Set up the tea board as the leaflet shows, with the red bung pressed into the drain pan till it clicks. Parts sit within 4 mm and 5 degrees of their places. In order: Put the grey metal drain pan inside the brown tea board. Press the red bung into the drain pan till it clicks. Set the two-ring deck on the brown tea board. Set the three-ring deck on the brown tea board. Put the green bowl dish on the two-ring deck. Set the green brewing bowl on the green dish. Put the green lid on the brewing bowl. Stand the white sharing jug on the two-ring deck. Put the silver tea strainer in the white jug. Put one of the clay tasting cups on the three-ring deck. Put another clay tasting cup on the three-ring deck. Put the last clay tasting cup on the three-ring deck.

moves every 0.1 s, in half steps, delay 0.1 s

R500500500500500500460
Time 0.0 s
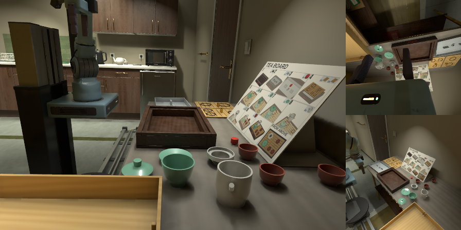C516 R429488424500600500496500600072e403423500

R505506509500496503460
R513514523499490506460
R525524542499482508460
R533534555500476513473
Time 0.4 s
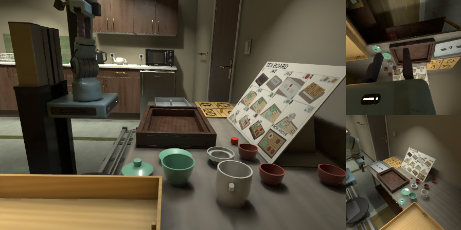C516 R431490428497600500490500600040e403423501

R540542565497470515500
R544544570495468516500
R541544569495470516500
R541544569495468516500
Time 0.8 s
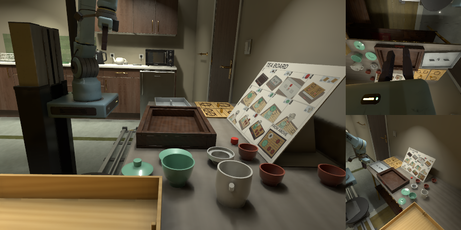C516 R440500442486599495469500595020e403421507

R542544571494468515500
R542544571493468513500
R544544570493468513500
R547544570491468515500
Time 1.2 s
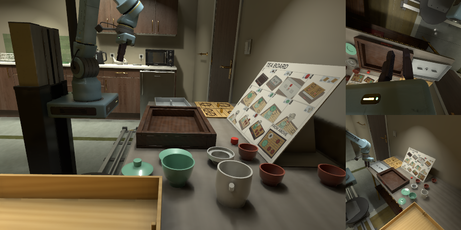C516 R449509458477596486446500584020e406421512

R544544567490470513500
R544544570490468513500
R543542568489468511500
R546544568487468510500
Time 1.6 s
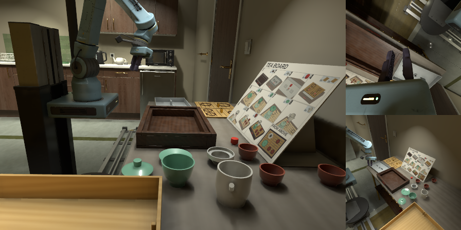C516 R458519473473592472428499569020e412423515

R546544568487468510500
R547544567487468510500
R546544568486468508500
R547544570485468507500
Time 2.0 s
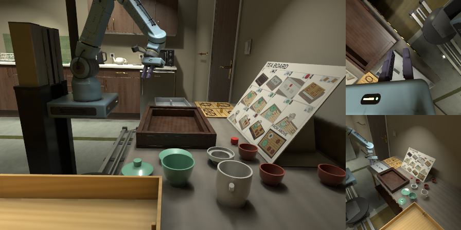C516 R468529488475586457413499549020e423426520

R548542569485470507500
R547542567485470507500
R548544569484468505500
R547542570484468502500
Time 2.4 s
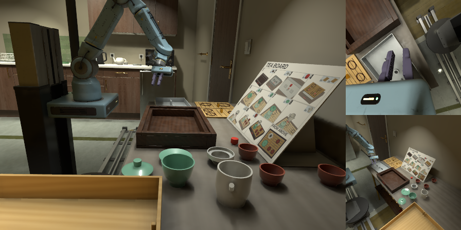C516 R478538503483579442404499527020e436432529

R548542569484468502500
R547542567484468502500
R545540564486470501500
R541534559487474500500
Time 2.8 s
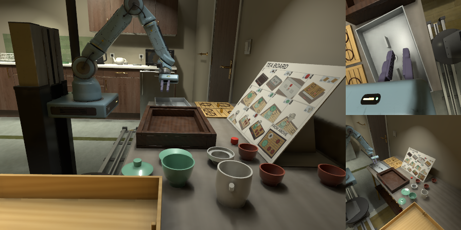C516 R489548518497571430400499503020e447441542

R535530549489478499500
R528524539490482497500
R521518530494488499500
R513512520
